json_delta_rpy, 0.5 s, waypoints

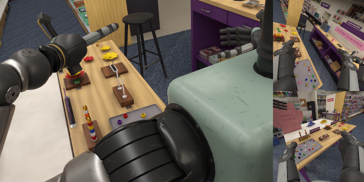R 452 -261 300, 69 71 -15, 72 -69 1, 123, tips 0 -73 145, 23 69 147, 0 68 148, -23 68 148. L 476 171 433, 70 -70 -15, -60 -69 41, 126, tips 0 76 145, 23 -74 147, 0 -74 147, -23 -74 147. Base. Camera -176 317 668, 79 -31 -53, -43 -89 -12

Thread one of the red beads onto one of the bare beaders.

{"right": {"position": {"x": -0.3, "y": 0.3, "z": -0.2}, "grip": 0.46, "thumb": {"thumb_x": 0.0, "thumb_y": 31.4, "thumb_z": 5.4}, "index": {"index_x": 0.0, "index_y": -15.3, "index_z": -0.2}, "middle": {"middle_x": 0.0, "middle_y": -36.2, "middle_z": 2.3}, "ring": {"ring_x": 0.0, "ring_y": -46.3, "ring_z": 2.3}}, "left": {"position": {"x": 0.0, "y": 0.1, "z": 0.0}}}
